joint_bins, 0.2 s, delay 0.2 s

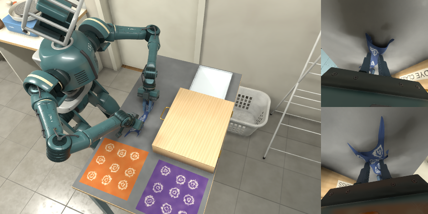R joints 93 43 -115 115 -91 40 -15, 399 -66 17, 6 48 -87, -99 11 -1, 28. L joints 70 41 -87 112 -100 59 -18, 399 40 17, 3 -48 -88, 100 5 1, 21. Torso joints 352. Base. Camera 827 -661 1091, -27 55 -79, 92 38 -5

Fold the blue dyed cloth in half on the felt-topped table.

127 128 128 127 128 127 128 66 128 128 128 127 128 128 128 48 127 128 128 128
